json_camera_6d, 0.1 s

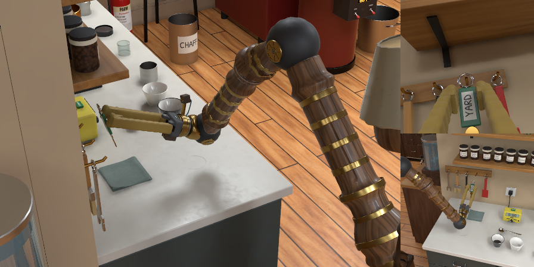R -251 -48 1880, -84 -10 -53, -44 -46 77, 32. Camera 2160, -2 -83 -55
{"arm": {"position": [-0.251, -0.048, 1.880], "rotation": [0.325, -0.883, -0.338, -0.436, -0.457, 0.775], "gripper": 0.032}}

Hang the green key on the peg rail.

{"arm": {"position": [-0.283, -0.044, 1.870], "rotation": [0.408, -0.862, -0.300, -0.455, -0.477, 0.752], "gripper": 0.000}}
